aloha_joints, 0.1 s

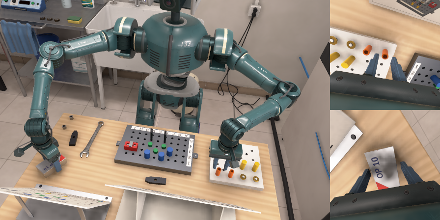R joints 94 49 -122 67 -76 65 -136, 540 -400 1, 0 0 -100, -49 -87 0, 77. L joints 75 54 -81 102 -99 89 -132, 461 265 58, 0 0 -100, 2 -100 0, 31. Torso joints 420. Base. Camera 1059 107 874, -72 -9 -68, -16 99 5
[1.305, 0.947, -1.410, 1.775, -1.735, 1.550, -2.301, 0.28, 1.645, 0.847, -2.124, 1.173, -1.318, 1.134, -2.377, 0.70, 0.420, 0.000, 0.000, 0.000]

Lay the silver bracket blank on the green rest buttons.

[1.302, 0.947, -1.411, 1.774, -1.737, 1.546, -2.301, 0.29, 1.641, 0.845, -2.125, 1.169, -1.317, 1.127, -2.378, 0.70, 0.421, 0.000, 0.000, 0.000]
